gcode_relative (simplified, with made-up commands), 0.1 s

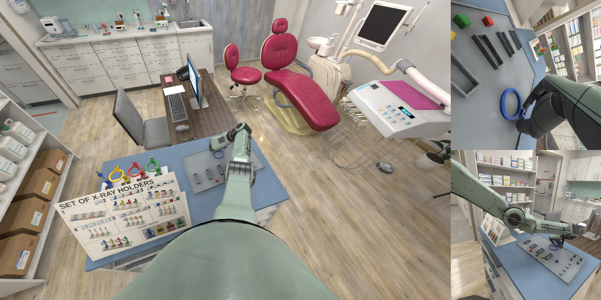R 776 80 27, 45 21 -87, -37 93 3, 15, tips 19 32 149, 20 80 150, 8 52 89, -14 48 80. Base. Camera 107 2 823, 64 2 -77, 3 -100 0

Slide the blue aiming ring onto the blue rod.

G4 P0
